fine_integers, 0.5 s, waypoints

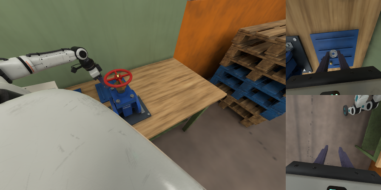R 381 -588 1128, 0 0 -100, 40 92 0, 45. L 350 589 851, 25 -7 -97, 30 95 1, 33. Base. Head 40 49. Camera 129 50 1325, 50 43 -75, 64 -76 0
38141,-58779,112780,6429,30699,2,4544,35022,58935,85088,4358,28525,-468,3302,0,0,0,7004,8501

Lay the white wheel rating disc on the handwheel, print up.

38164,-58785,112769,6429,30703,3,4544,39627,48248,99441,4492,29622,-245,3194,-2,2,0,6996,8501
